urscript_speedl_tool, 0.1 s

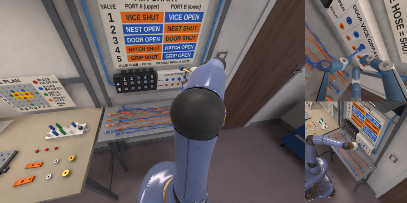R 214 326 596, -16 64 75, 77 -40 50, 19, tips 0 -18 147, 15 9 146, -15 9 147. Base. Head -10 41. Camera 617, 0 66 75, 100 0 0

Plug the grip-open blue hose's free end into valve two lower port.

speedl(in_tool([0.048, -0.122, -0.068, 0.14, 0.03, -0.10]), a=5)
rq_move(216)
set_thumb([0.000, 0.000, 0.000])
set_index([0.000, 0.000, 0.000])
set_middle([0.000, 0.000, 0.000])
set_base([0.000, 0.000, 0.00])
set_head([0.00, 0.00])
